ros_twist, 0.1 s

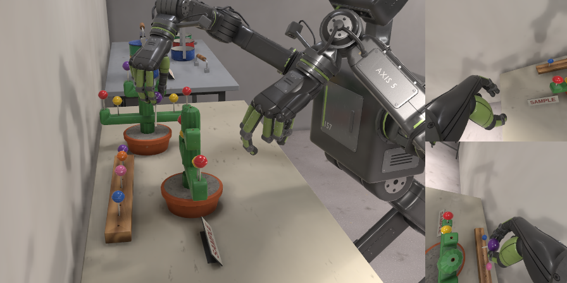R 548 -107 311, 0 -3 -100, 75 66 -2, 23, tips 14 26 125, 24 63 126, 7 64 126, -10 41 60, -22 40 55. L 422 244 319, 3 -18 -98, -99 -16 0, 49, tips 15 -15 124, 24 -79 125, 7 -79 126, -10 -40 66, -21 -39 60. Base. Camera 754 917 640, -30 -87 -40, -95 32 0

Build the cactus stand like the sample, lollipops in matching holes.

right_twist: {linear: {x: -0.189, y: 0.105, z: 0.055}, angular: {x: -0.07, y: 0.00, z: 0.46}}
right_gripper: {position: 0.008}
right_thumb: {thumb_x: 0.000, thumb_y: 0.000, thumb_z: 0.000}
right_index: {index_x: 0.000, index_y: 0.000, index_z: 0.000}
right_middle: {middle_x: 0.000, middle_y: 0.000, middle_z: 0.000}
right_ring: {ring_x: 0.000, ring_y: 0.000, ring_z: 0.000}
right_little: {little_x: 0.000, little_y: 0.000, little_z: 0.000}
left_twist: {linear: {x: 0.000, y: 0.000, z: 0.000}, angular: {x: 0.00, y: 0.00, z: 0.00}}
left_gripper: {position: 0.049}
left_thumb: {thumb_x: 0.000, thumb_y: 0.000, thumb_z: 0.000}
left_index: {index_x: 0.000, index_y: 0.000, index_z: 0.000}
left_middle: {middle_x: 0.000, middle_y: 0.000, middle_z: 0.000}
left_ring: {ring_x: 0.000, ring_y: 0.000, ring_z: 0.000}
left_little: {little_x: 0.000, little_y: 0.000, little_z: 0.000}
cmd_vel: {linear: {x: 0.000, y: 0.000}, angular: {z: 0.00}}
